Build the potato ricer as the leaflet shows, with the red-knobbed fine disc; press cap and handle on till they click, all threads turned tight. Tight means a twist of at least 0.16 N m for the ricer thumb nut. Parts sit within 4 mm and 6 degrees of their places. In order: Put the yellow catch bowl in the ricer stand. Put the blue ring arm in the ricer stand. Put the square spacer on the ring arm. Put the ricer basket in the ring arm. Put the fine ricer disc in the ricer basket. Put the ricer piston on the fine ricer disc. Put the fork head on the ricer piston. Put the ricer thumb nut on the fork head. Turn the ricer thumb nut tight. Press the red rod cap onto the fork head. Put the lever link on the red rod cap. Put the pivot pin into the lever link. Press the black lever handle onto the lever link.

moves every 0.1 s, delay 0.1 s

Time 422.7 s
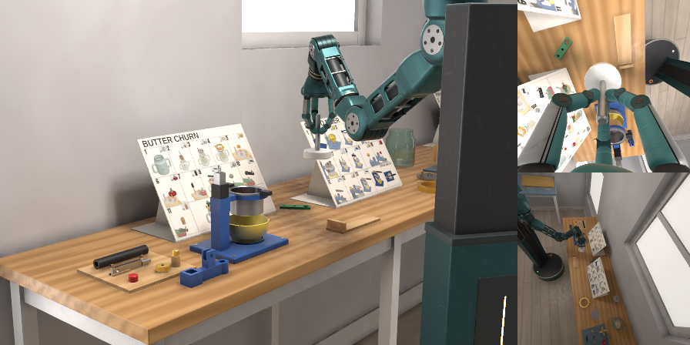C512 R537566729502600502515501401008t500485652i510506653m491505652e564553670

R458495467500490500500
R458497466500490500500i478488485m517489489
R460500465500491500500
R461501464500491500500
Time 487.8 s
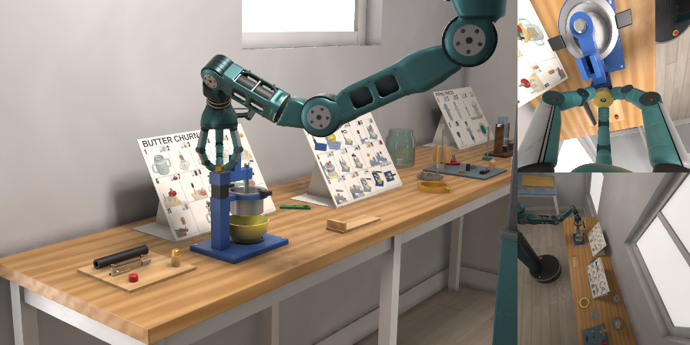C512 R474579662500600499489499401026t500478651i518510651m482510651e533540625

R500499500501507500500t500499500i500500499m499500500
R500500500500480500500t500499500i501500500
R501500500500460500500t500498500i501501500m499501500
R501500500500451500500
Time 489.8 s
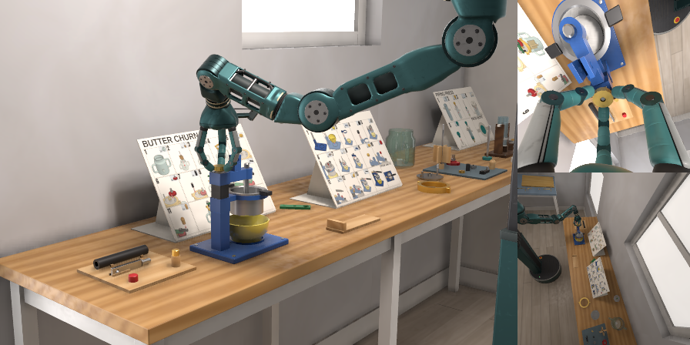C512 R474579662500600499507499400031t500474652i520512651m480511652e535544625

R500500500500449500500t500499500m498501500
R500500500500449501500i502501500m498501500
R501500501500453501500t500502501i499500501m501500501
R501500501500470501500t500501500i499499500m502499500
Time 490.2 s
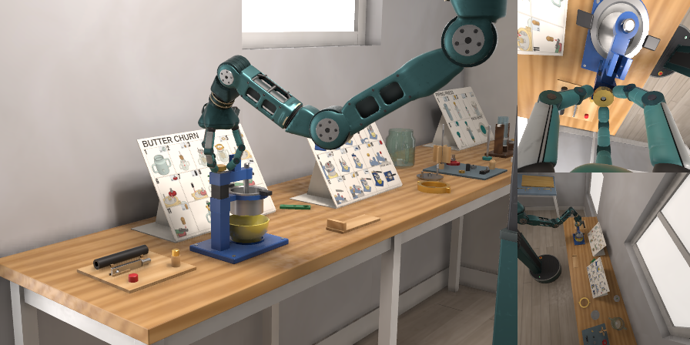C512 R474579662500600500572500430035t500473652i522513652m478513652e541552628

R500500501500493500500t500507497i490494496m511494495
R500501500499520500500t500501500i499500500m501499500
R500500499499540500500t500506498i493496497m508495496
R500500499500549500500t500509497i489494495m513493494
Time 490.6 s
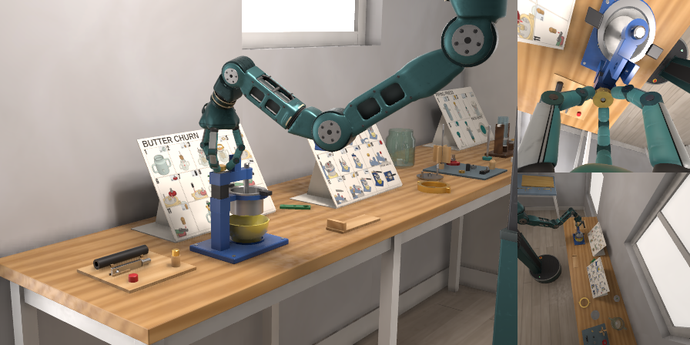C512 R475579662500600499557499418029t500476652i519511651m481511652e540551627

R499500500501550499500t500511496i488493494m514492493
R499499501500551499500t500510496i490494495m512493494
R500499501500547499500t500507498i493496497m508495497
R500499501501530500500t500502499i497499499m503498499
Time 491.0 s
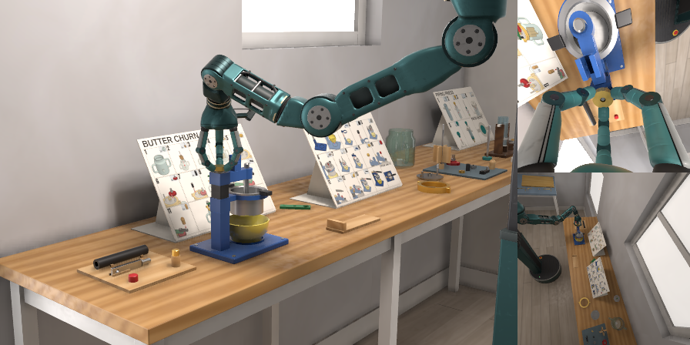C512 R474579662500600499489499401026t500477651i518510651m482510651e533540625

R500499500501507500500t500499500i501500500m499500500
R501500500500481500500t500498500
R501500500499460500500t500498500i501501500m498501500
R501500500500451500500t500498500i501501500
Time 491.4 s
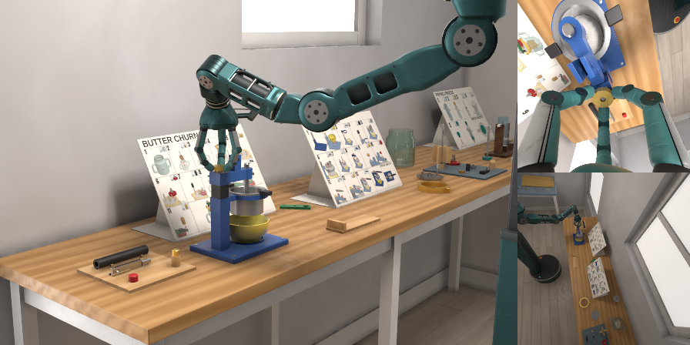C512 R474579662500600499508499400031t500474652i520511651m480511652e535543625

R500500501500449501500
R500500501500449501500i502501500m497502500
R500500501500453501500t500501501i500500501m500500501
R500500500500470500500t500501500i499499500m502499500
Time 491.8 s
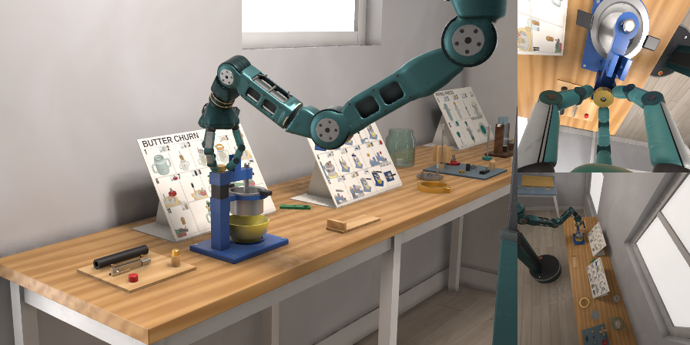C512 R474579662500600499572500430034t500473652i521512651m478513652e541552628

R500500500500493500500t500507497i490494496m511494496
R501500500500520500500t500501500i500500501m501500500
R500500500500540500500t500506498i493496497m507496497
R500500500500549500500t500510497i488493495m513493494
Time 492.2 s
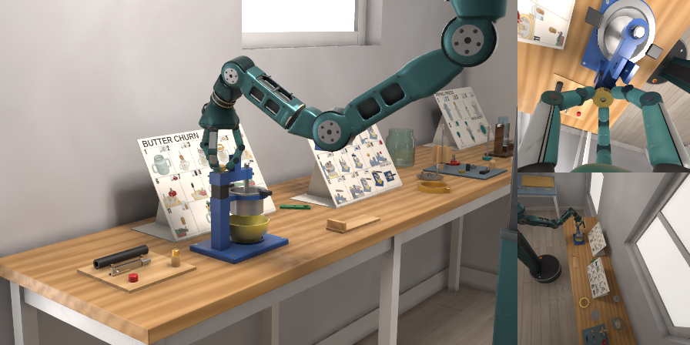C512 R475579662500600499557499418029t500476652i519511652m481511652e540550627

R499500500500550500500i488493494
R500500500500551499500t500508497i490494495m510494495
R500500500500548499500t500505498i493496497m507496497
R500500500501530499500t500502499i498499499m502499499
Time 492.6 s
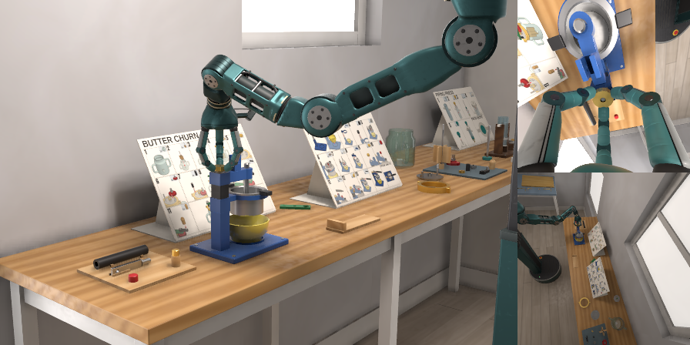C512 R474579662500600499489499401026t500477651i518510651m482510651e533540625

R500499500501507500500t500499500i501500500m499500500
R500500500500480500500t500499500
R500500500499460500500t500498500i501501500m499501500
R501500500500451500500t500498500i502501500m498501500
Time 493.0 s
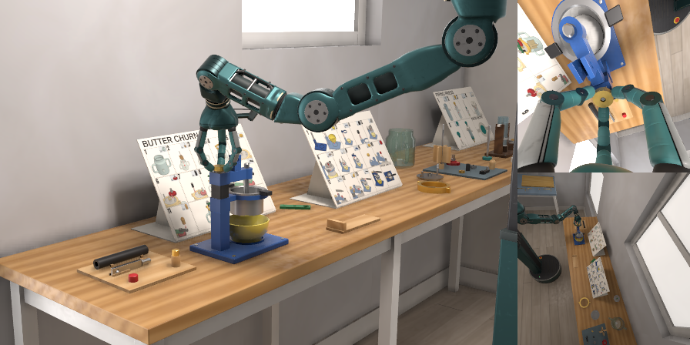C512 R474579662500600499508499400030t500475652i520511652m480511652e535543625

R501500500500449501500t500498500m498501500
R500500501500449501500i502501500m498501500
R500500501500453501500i503502500m497502500
R500500501500470501500t500499501i503502501
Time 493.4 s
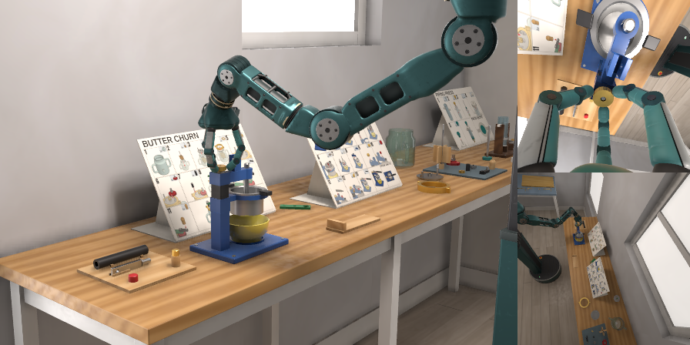C512 R474579662500600499572499430035t500473652i522513652m478513652e541552628

Rm498501501
R500500500500498500500m498501501
Rt500499500
hold
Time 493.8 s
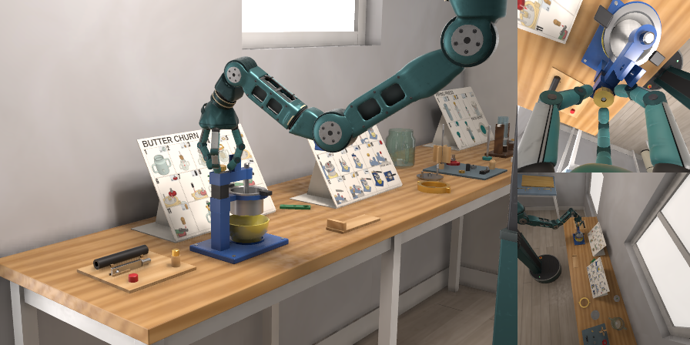C512 R474579662500600500579500439039t500472653i524514652m476514652e542552629

R501500500500501500500t500503500i498499500m502499500
Rt500503499i496498499m504498499
R500499500500505500500t500510497i487493495m513493495
R499499500500522500500t500502500i498499500m503498500
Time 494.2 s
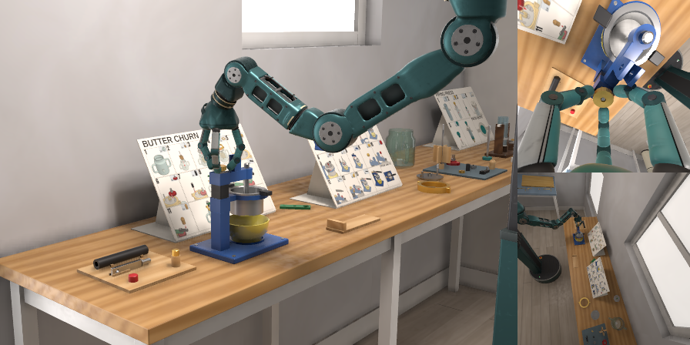C512 R474579662500600500577500436030t500476651i520511651m480512651e542552628

R499500500500540500500t500506498i493496497m507496497
R500500500500549500500t500510496i488493494m512493494
R500500499500550499500t500509496i488493494m511494494
R499499500500551499500t500507497i491495496m509495496
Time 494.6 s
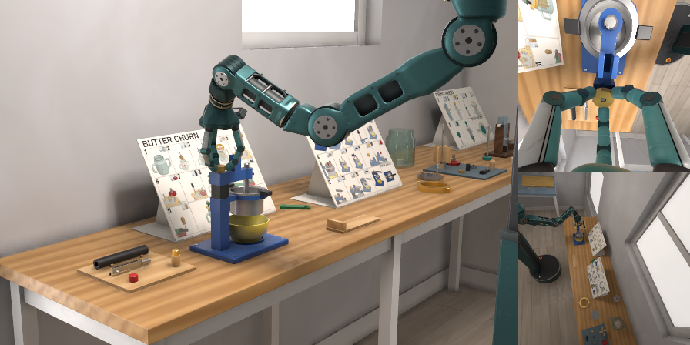C512 R474579662500600499524499403026t500478651i518511651m482511651e537546626

R500499500501547499500t500505498i494496497m506497497
R500499500501529500500t500502499i498499499m502499499
R500499500501507500500t500499500i501500500m499500500
R500499500500481500500t500499500
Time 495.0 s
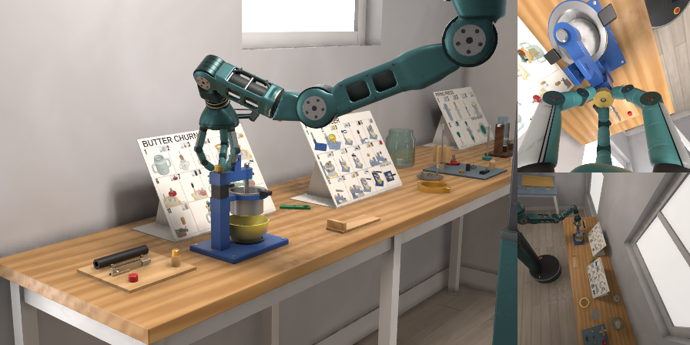C512 R474579662500600500481500402029t500477651i519511651m481511651e532538625

R500500499499461500500t500498500i501501500m499501500
R501500500500451500500t500498500m498501500
R501500500500449500500
R500500501500449500500
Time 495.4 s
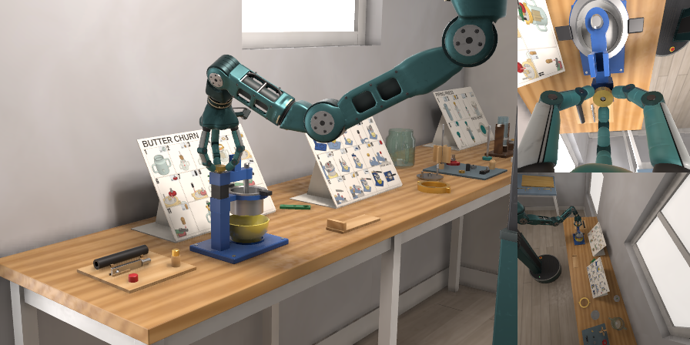C512 R474579662500600500543499410032t500474651i521512651m479512651e538549626

R500500501500453500500t500500501i500500501m500500501
R500501501500470501500i499499500
R500500500500493501500t500507498i490494496m509495497
R501500500500520500500t500516493i480489489m519489490
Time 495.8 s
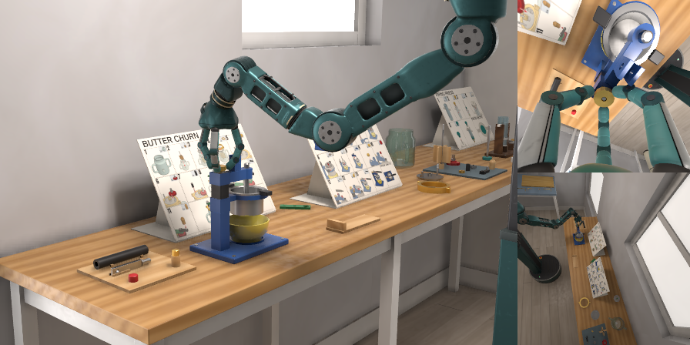C512 R474579662500600500577500436030t500476652i519511651m480511651e542552628

R500500499500540500500t500516493i480488489m519489489
R499500499500549500500t500508497i489493495m511494495
R499499499500550500500t500503499i494496498m506497498
R499499500500551500500t500504498i492496497m507496497
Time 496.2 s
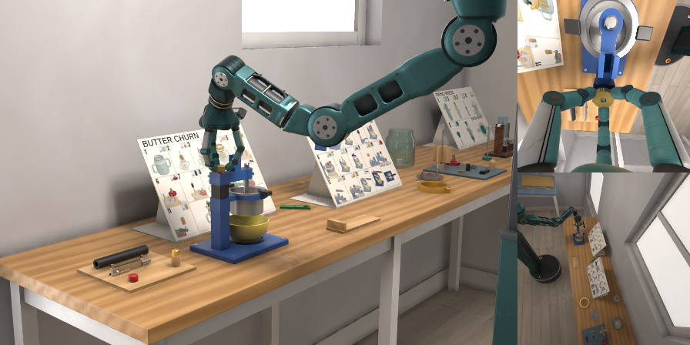C512 R474579662500600499524499403026t500478651i518511651m482511651e537546625

R500499500500548499500t500504498i493496497m506497497
R500499500501530499500t500502499i497499499m502499499
R500500500501507499500t500499500i500500499m500500499
R500500500500481500500i501501500m499500500
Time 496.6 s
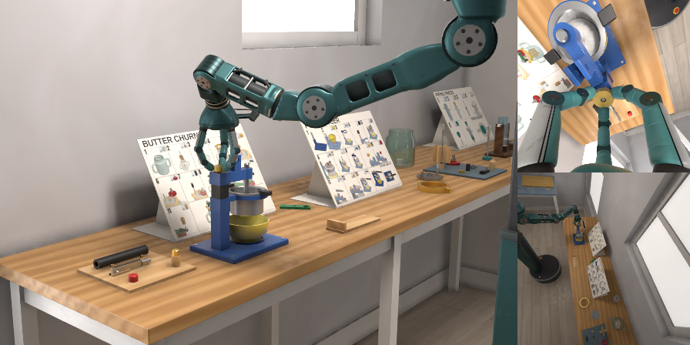C512 R474579662500600500481500402028t500477651i519511651m481511651e532538625

R500500500499461500500t500498500i501501500m499501500
R501500500500451500500m498501500
R500500500500449500500
R500500501500449501500
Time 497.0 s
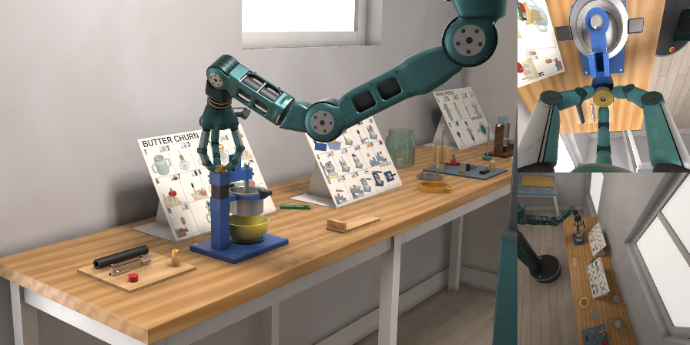C512 R474579662501600500543499410032t500475651i520512651m479512651e538548626

R500500501500453501500t500500501i500500501m499500502
R501500501500471501500t500501500i497498499m501499500
R501500500500493500500t500509497i486492494m512493495
R500501500500519500500t500518492i476486486m523487487
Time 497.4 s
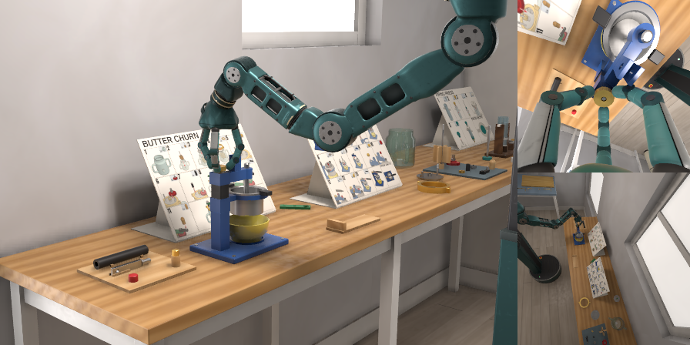C512 R475579662500600500577500436028t500477651i519511651m481511651e542552628

R499500499500540500500t500515494i480489489m519489490
R499500499500550500500t500509496i487492493m512493494
R499500500500551500500
R499499500500551500500
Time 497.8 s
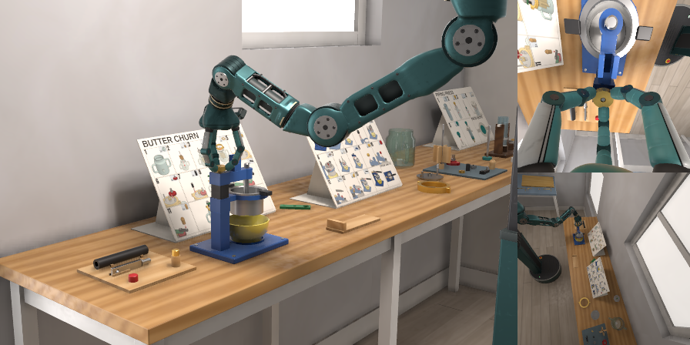C512 R474579662500600499524499403026t500478651i518510651m482510650e537546625

R499499500500548499500t500507497i490494495m509495496
R500499500501531499500t500502499i496498499m503498499
R500499500501509499500t500499500i501500500m499500500
R500500500500481500500t500499500
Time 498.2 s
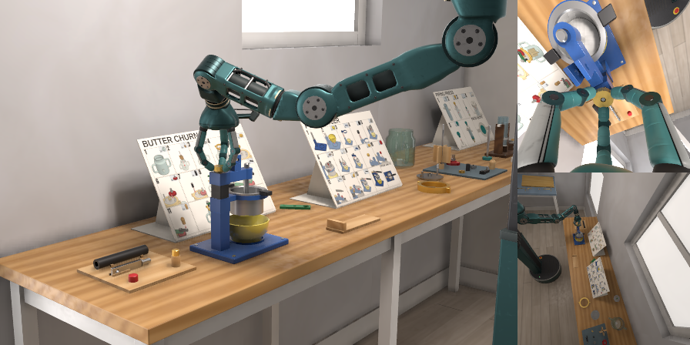C512 R474579662500600500481500402028t500477651i519511651m481511651e532538625

R500500500500461500500t500498500i501501500m499501500
R501500500500451500500
R500500500500449500500
R500500501500449500500
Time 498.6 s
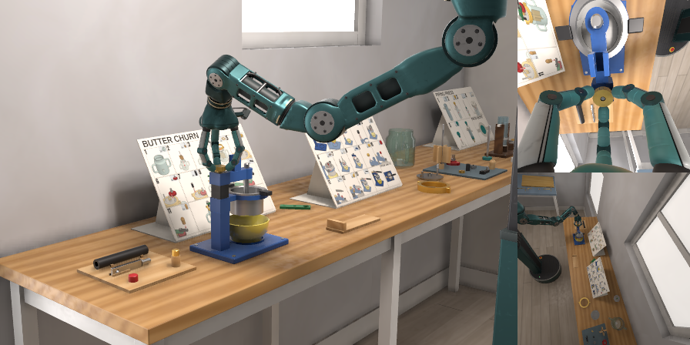C512 R474579661501600500543499410031t500475651i520512651m480511651e538549626

R500500501500453501500t500499502i500500501m499500502
R501500501500471501500t500501502i502501501
R500500501500493500500t500500501i501500500m498501501
R500501500500519500500t500507497i490494496m510495496
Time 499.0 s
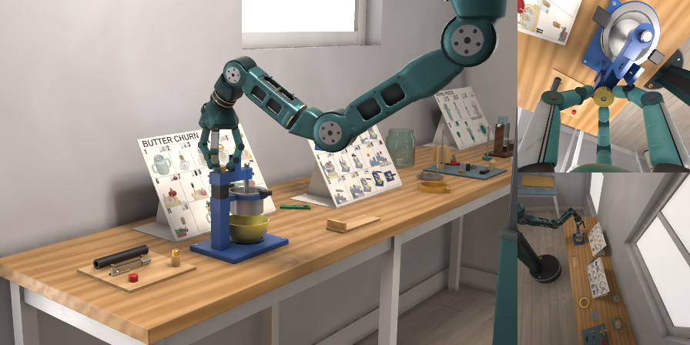C512 R474579662500600500577500436033t500475653i522512652m479512653e542552628

R500500499499540500500t500514494i481489491m518490491
R500500499500549500500t500502500i499499500m502499500
R499500500500551500500t500505499i495497498m507496498
R500500499500552500500t500508497i490494495m511494495
